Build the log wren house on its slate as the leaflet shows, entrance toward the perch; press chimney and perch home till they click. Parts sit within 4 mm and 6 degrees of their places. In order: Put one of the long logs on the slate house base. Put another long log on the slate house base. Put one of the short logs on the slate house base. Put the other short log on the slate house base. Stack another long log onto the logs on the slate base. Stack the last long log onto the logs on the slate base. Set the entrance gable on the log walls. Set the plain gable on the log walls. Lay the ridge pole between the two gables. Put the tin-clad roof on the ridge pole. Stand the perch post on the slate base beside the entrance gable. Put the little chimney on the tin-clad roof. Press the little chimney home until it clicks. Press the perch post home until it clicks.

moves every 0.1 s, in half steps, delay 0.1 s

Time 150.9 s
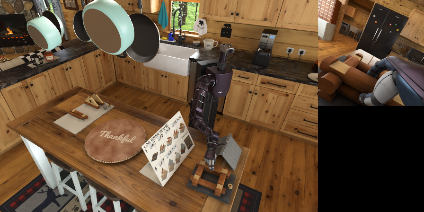C535 R582758454511589457452467419040t513513604i520566605m506566605r491534553l481533547e566741553

R497434496r500500502l501500501
R503424508498496504500r500500502
R509436528494490508500
R515458553491484515500l500500501e444512533
R520478576489478519500l500500501
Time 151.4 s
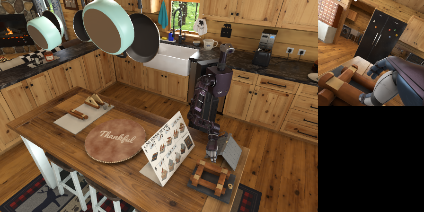C535 R583743458510588454457462418041t513513604i520566605m506566605r492533555l482533548e563739553

R523492586489474524500l500500502
R524496591488474525500
R524498589488474525500
R524498589487474523500
R521498578488476521500
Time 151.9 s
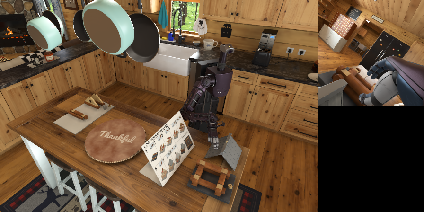C535 R589739483502583445487445417041t513513604i520566605m506566605r492533555l482533550e545743568

R516500560492480516500
R510502536495488511500e469486519
R505504513e483488508
Re493494501
hold
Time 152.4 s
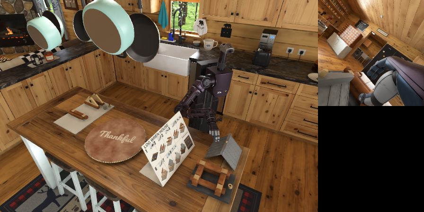C535 R591738492500581441499441419041t513513604i520566605m506566605r492533555l482533550e539742573

hold
R498502495
R498496495e497488501
R498482495e499474502
R499464497e499458502
R499452497e498450499
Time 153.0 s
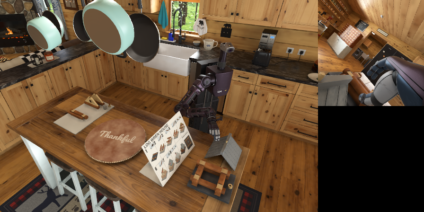C535 R591734492500581441499441419041t513513604i520566605m506566605r492533555l482533550e539738573

R500446496e497446496
R498450495e497448496
R498456495e498452499
R498460495e497454501
R498460495e497454501
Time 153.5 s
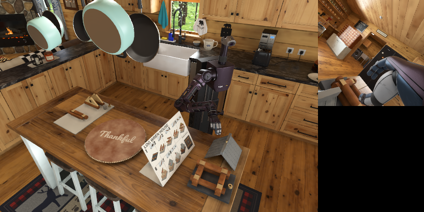C535 R591720492500581441499441419041t513513604i520566605m506566605r492533555l482533550e539725572

R498464495e499456502
R498474495e497460505
Re497476505
hold
hold
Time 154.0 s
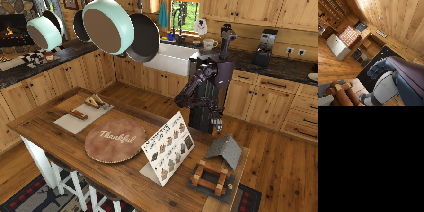C535 R591714492500581441499441419041t513513604i520566605m506566605r492533555l482533550e539718573

hold
hold
R499502497 B499500500
B494499498
B484499495
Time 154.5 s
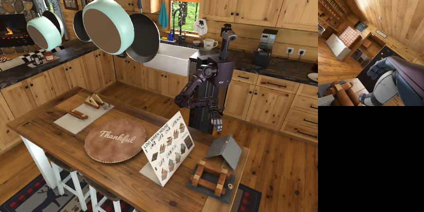C535 R591715493500581441499441419041t513513604i520566605m506566605r492533555l482533550e538718574

B473498492
B463498489
B455497487
B447497484
B442496482
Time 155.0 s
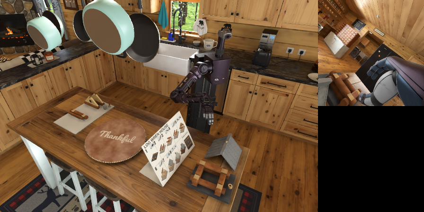C535 R579715513497581441496441419041t513513604i520566605m506566605r492533555l482533550e526717598

B439496482
B436496481
B435496481
B439497483
B443497484
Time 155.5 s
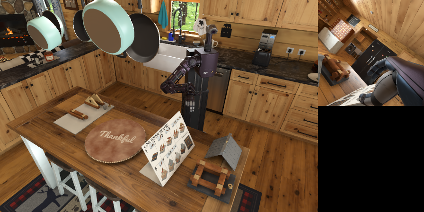C535 R554714549494581441490441420041t513513604i520566605m506566605r492533555l482533550e512718634

B448497485
B456497487
B464498489
B474498492
B484499495
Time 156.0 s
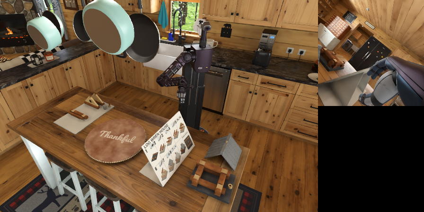C535 R541714573491581441486441421041t513513604i520566605m506566605r492533555l482533550e503718659

B495499498
B499497499
R496506494 B499492498
B498486495
B497481493
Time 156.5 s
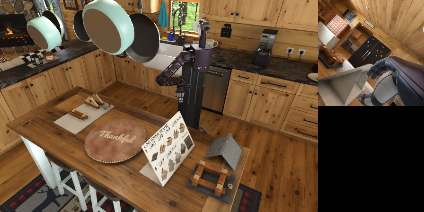C535 R537714573490581442485441421041t513513604i520566605m506566605r492533555l482533550e499718662

B495475492
B494470490
B494467488
B493462486
B491458485
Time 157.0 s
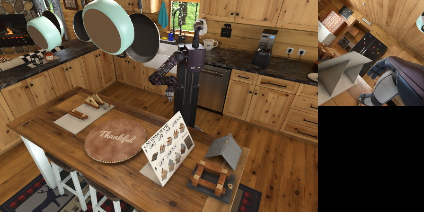C535 R514714576488581442482441421041t513513604i520566605m506566605r492533555l482533550e480718666

B490454484
B490451483
B490447482
B489444481
B488442480
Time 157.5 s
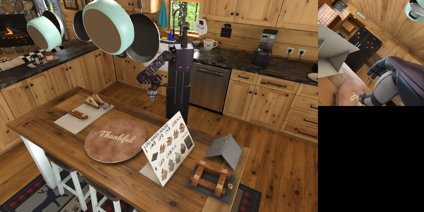C535 R478714583484581443477441423041t513513604i520566605m506566605r492533555l482533550e449718674

B487439477
B488439478
B488437477
B488435477
B488438478
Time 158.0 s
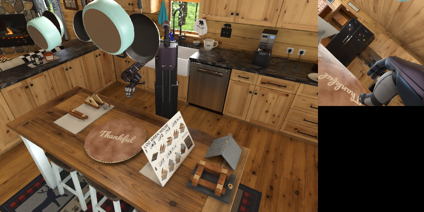C535 R430715595480581444471441425041t513513604i520566605m506566605r492533555l482533550e414719685

R512502488502500501500 B488438478
B487438479
B487439479
B488441479
B488442480
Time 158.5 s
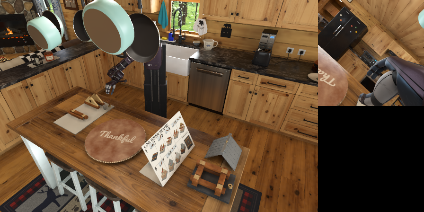C535 R388714610475581447465441427041t513513604i520566605m506566605r492533555l482533550e378719700

R508504488 B489444481
B490447482
B490451482
B491455484
B492458486
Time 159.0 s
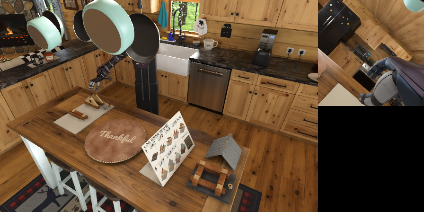C535 R353715624472581449460441430041t513513604i520566605m506566605r492533555l482533550e349719716

B493461488
B495466489
B496471491
B497475493
B498480494
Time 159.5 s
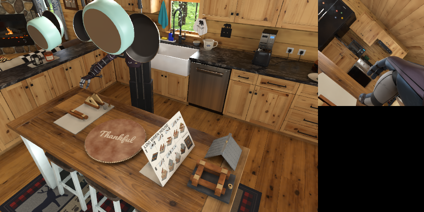C535 R333714634469581450457441431041t513513604i520566605m506566605r492533555l482533550e331719728

R496504498 B499486496
B499492498
hold
hold
hold
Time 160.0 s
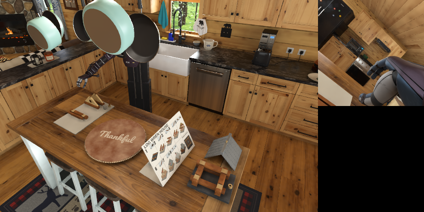C535 R328714637469581450457441432041t513513604i520566605m506566605r492533555l482533550e327719731

hold
hold
hold
hold
R496508494t500501500i500499500m500499500
R489532481504500497500
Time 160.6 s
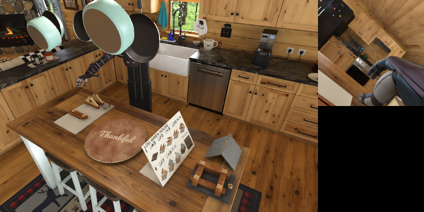C535 R328715637469581450456441432040t513513604i520566605m506566605r492533555l482533550e327719731

R483560465507500494500
R477584451510500494500
R473596445512502493500
R470604442515502492500
R470604442515500492500
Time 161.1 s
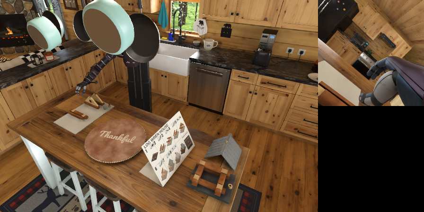C535 R323734627473587458453450427039t513513604i520565605m505565605r492533555l482533550e333724724

R471606440512500493500
R472604442512500493500e518508471
R474594448512502493500e516504470
R477578456510502494500e514500476
R485550471
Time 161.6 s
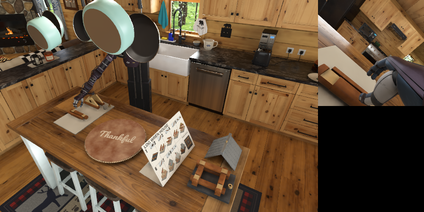C535 R318757614479592468450462422039t513513604i520565605m505565605r492533555l482533550e340725711

hold
hold
hold
hold
R493522492
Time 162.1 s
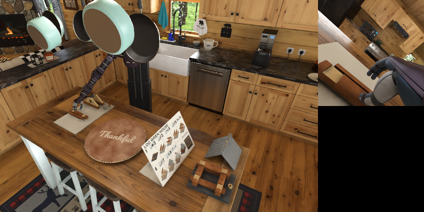C535 R317759613479593468450462422039t513513604i520565605m505565605r492533555l482533550e341725709

R492536489501500498500
R491544491
R493544492
R494542495
R494536495
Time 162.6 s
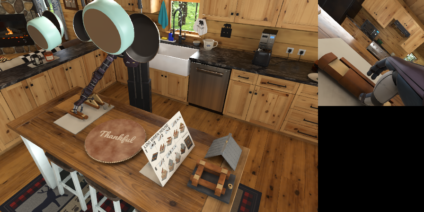C535 R317767613480593469450463422039t513513604i520565605m505565605r492533555l482533550e344727707

R494524495
hold
hold
hold
Rt500505500i500495500m500495500
hold
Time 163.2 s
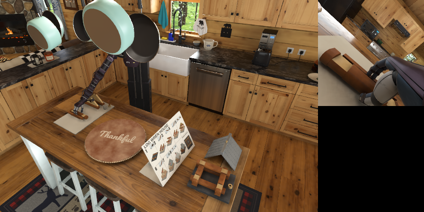C535 R317769613479593468450462422038t513514604i520564605m505566605r492533555l482533550e345727707

Ri500495500
Rt500504500i500494500m500495500
Rt500499500i500494500m500495500
Ri500499500m500495500
Rm500494500
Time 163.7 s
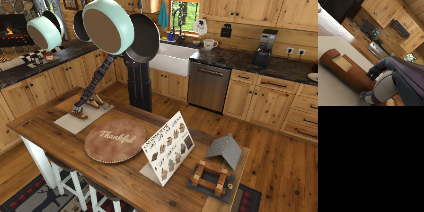C535 R317768613479592468450462423032t512516605i520560606m505561605r492533555l482533550e345727707

hold
Rm500497500
Rt500506499i499496499m500499499
Rt501511498i499494499m500497499r500501498l500500498
Rt501514497i499492498m500495498r500500497l501500498
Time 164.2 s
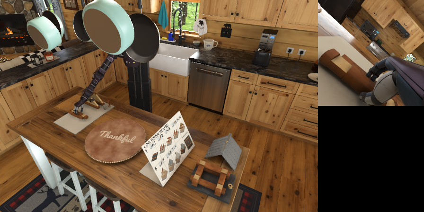C535 R317768613479592468450462423030t512517604i520560605m505559605r492534555l482533550e345727707

R494510495t501512498
R494496495m500494498r500500498l501500498
R495468496r500500498
R498432499499498502500r500500498l500500498
R502410505496496503500t501512498r500500498l500500498
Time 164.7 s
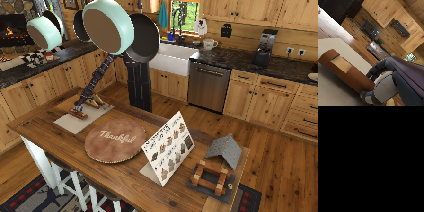C535 R317761613479593468450462422028t512517604i520558605m506558605r492534551l483533547e342726709

R507400512494496504500
R509398518491494505500m499495499r500500498l500501498e447476557
R511396519490492506500
R510394520490492506500
R512394521490492506500r500501499l500501499
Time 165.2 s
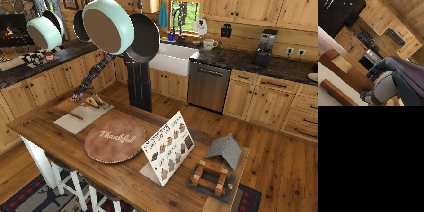C535 R320734618477589460456454423028t512517604i520558605m505558605r492534549l482534544e333720716

R512394521490492506500
R511396519488494506500
R511394519488494506500
R510396520490492506500r500501499e461452526
R509406518493492506500e464452525
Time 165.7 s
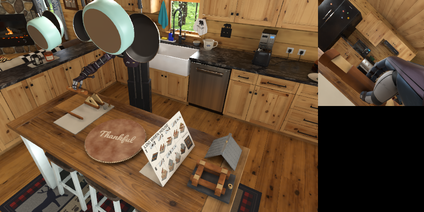C535 R324710623474584452463445425028t512517604i520558605m505558605r492534548l482535543e327714719

R505428513494494504500e473460520
R502456505e480474519
R498482499
R495496496498500499500
hold
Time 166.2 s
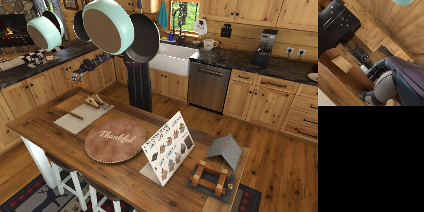C535 R326696626474581448467442426028t512517604i520558605m505558605r492535547l482535543e323708719

hold
hold
B501502500
B502505500
B503509500
B505513500
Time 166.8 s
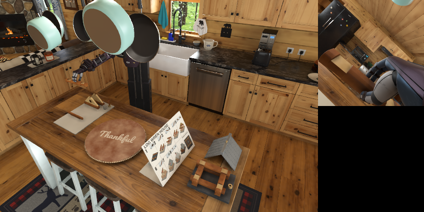C535 R327696625474581447467441426028t512517604i520558605m505558605r492535547l482535543e325708718

B507516500
B508519500
B509523500
B510527499
B511530499
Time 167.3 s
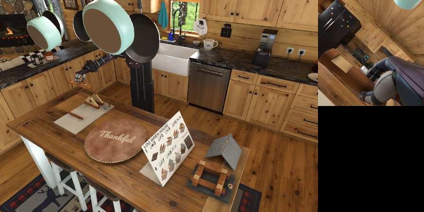C535 R336696619474581447467441426028t512517604i520558605m505558605r492535547l482535543e335708712

B513534499
B514537500
B515540500
B516543499
B518546499
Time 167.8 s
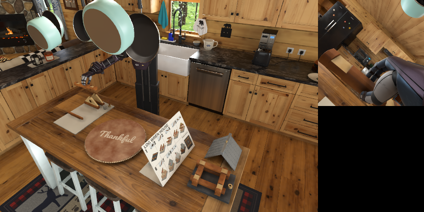C535 R353696608474581448467441426028t512517604i520558605m505558605r492535547l482535543e353708701

B519549499
B520552499
B520554499
Rt500512497i500495499r499501499 B521556499
B522558499
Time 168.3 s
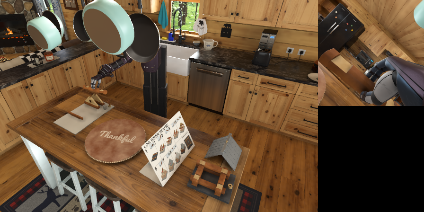C535 R377696593474581447466441426028t512517604i520558605m505558605r492535547l482535543e378708685

B523562499
B524563499
B524564499
B525565498
B525568498
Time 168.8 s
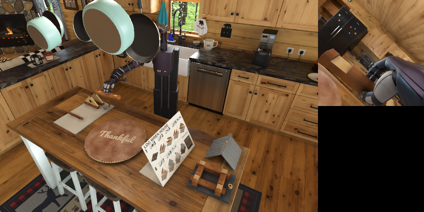C535 R404696575473581448466441426028t512517604i520558605m505558605r491536547l482535543e402708670

B526569498
R500504496 B526569499
B526570498
B526572498
B526572498
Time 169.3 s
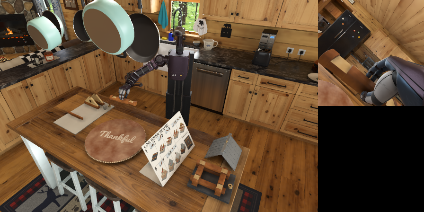C535 R439696551473581448466441427028t512517604i520558605m505558605r491536547l482535543e441708645

B527572498
B528573497
B527572497
Rt502512498i499495499 B526572498
B525571498
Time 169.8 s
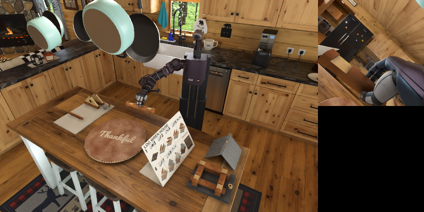C535 R472696529473581448465441427028t512517604i520558605m505558605r491536547l482535543e475707622

B525570498
B525569498
B525567499
B525566499
B525566498
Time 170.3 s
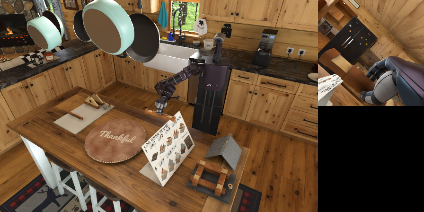C535 R505696507473581448465441427028t512517604i520558605m505558605r491536547l482535543e508707601

B524564498
B524563499
B523560499
B521558499
B521557498
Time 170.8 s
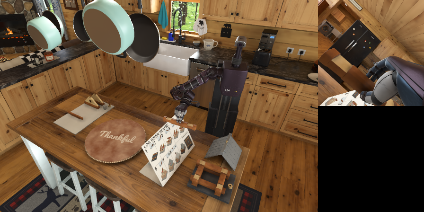C535 R534696487472581448464441427028t513517604i520558605m505558605r491536547l482535543e537707581

B521554499
B520552499
B518549499
B517546499
B516543499
